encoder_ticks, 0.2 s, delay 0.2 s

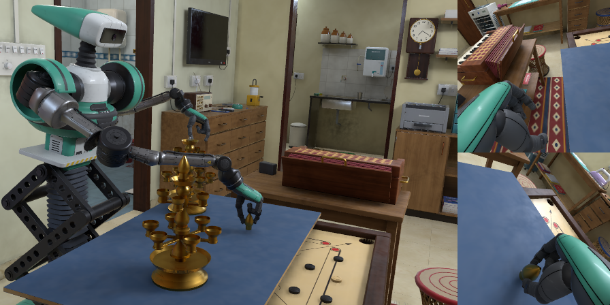R joints 66 0 -63 46 42 -48 14, 652 65 75, 0 1 -100, 86 50 1, 12, tips 15 28 124, 15 66 125, 7 44 67, -10 40 60, -21 40 54. L joints -47 29 73 135 80 -71 17, 279 462 252, 15 -33 -93, -91 -42 0, 28, tips 15 -17 124, 15 -76 126, 7 -43 74, -10 -40 66, -22 -39 60. Torso joints 227. Base. Camera 1075 -1301 581, -34 92 -20, 93 36 6
2800,2050,1327,2575,2520,1505,2205,12,15,28,124,15,66,125,7,44,67,-10,40,60,-21,40,54,1513,2375,2874,3589,2955,1242,2244,28,15,-17,124,15,-76,126,7,-43,74,-10,-40,66,-22,-39,60,227,0,0,2048

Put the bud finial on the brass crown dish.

2774,2198,1317,2840,2495,1397,2317,0,16,44,119,17,50,121,7,44,64,-10,41,57,-21,40,52,1513,2375,2876,3590,2956,1241,2244,29,15,-17,124,15,-76,125,7,-44,73,-10,-40,66,-21,-39,59,226,0,0,2048
